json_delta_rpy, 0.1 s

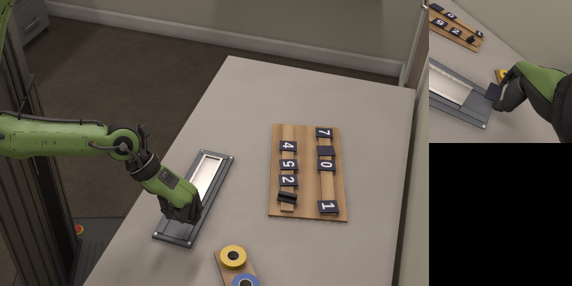R 348 -332 76, 2 -2 -100, 93 -37 3, 25, tips 15 19 124, 15 75 125, 6 44 65, -10 42 58. Base. Camera 411 -1099 946, 1 76 -65, 100 -2 -1

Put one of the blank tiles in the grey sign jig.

{"arm": {"position": {"x": -4.2, "y": -1.6, "z": -5.2}, "grip": 0.10}}
